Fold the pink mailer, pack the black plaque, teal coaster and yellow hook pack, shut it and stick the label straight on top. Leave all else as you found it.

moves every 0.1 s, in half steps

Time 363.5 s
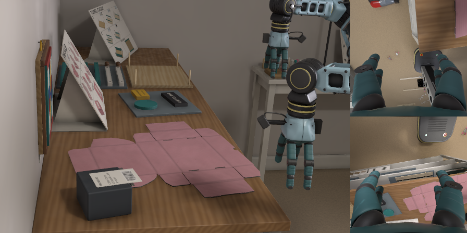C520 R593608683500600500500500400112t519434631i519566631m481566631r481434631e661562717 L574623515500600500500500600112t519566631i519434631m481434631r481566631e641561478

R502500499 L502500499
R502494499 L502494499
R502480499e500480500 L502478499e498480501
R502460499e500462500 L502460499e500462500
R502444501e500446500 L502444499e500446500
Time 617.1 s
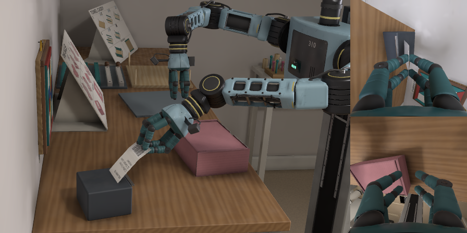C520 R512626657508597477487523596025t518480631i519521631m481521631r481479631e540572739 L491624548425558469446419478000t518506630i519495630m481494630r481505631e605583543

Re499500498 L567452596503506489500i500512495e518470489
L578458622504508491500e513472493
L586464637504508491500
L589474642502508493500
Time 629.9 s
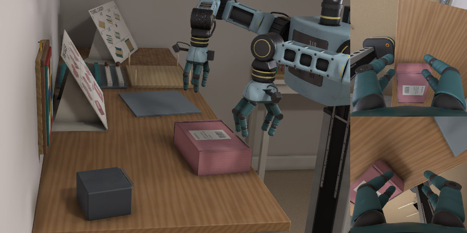C520 R525621671497600499537502593060t518462631i519538631m481538631r481462631e545564746 L561620570496600499405496469060t518538631i519462631m481462631r481538631e630573534

hold
hold
hold
hold
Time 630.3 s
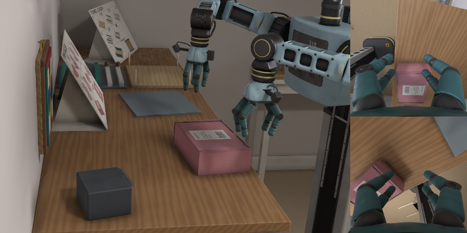C520 R525621671497600499537502593060t518462631i519538631m481538631r481462631e545564746 L561620570496600499405496469060t518538631i519462631m481462631r481538631e630573534

done
